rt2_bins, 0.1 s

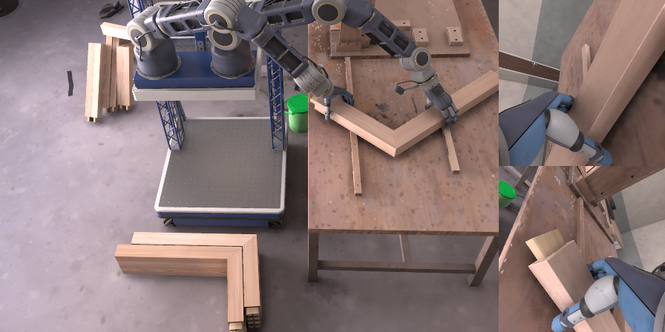R 356 498 835, 17 18 -97, -74 68 0, 81, tips 13 -9 104, 18 88 105, 3 89 105, -11 89 102. L 385 827 835, -17 21 -96, -78 -63 0, 81, tips 13 10 104, 18 -88 105, 3 -89 105, -11 -89 102. Camera 1668 393 2042, -65 -11 -75, -7 99 -8

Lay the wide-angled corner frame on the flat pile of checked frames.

0 128 128 128 128 128 128 20 128 130 128 128 125 128 128 126 128 128 126 128 128 128 128 128 128 128 17 128 126 128 128 131 128 128 130 128 128 130 128
